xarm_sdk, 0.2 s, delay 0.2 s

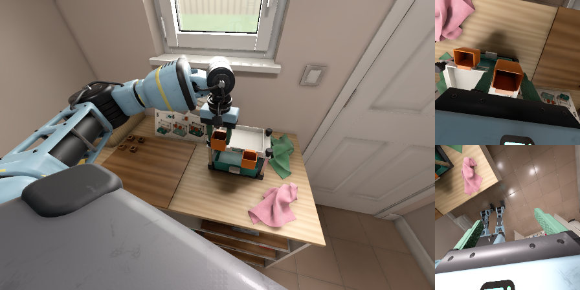R 351 -289 458, 1 1 -100, 0 -100 -1, 110. L 495 207 240, 0 0 -100, -18 98 0, 53. Base. Head 27 44. Camera 153 37 581, 64 33 -70, 46 -89 0
right.set_servo_cartesian([350.6, -289.3, 457.5, -179.7, -0.3, 0.0])
right.set_gripper_position(850)
left.set_servo_cartesian([495.4, 207.3, 239.8, 179.8, 0.1, -169.7])
left.set_gripper_position(410)
base.move(0.0, 0.0, 0.0)
head.move(27.3, 44.1)

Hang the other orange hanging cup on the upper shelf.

right.set_servo_cartesian([350.3, -288.6, 458.0, -179.7, -0.3, 0.0])
left.set_servo_cartesian([499.5, 192.6, 194.1, 180.3, 0.2, -167.3])
left.set_gripper_position(336)
base.move(-0.1, 0.1, 0.0)
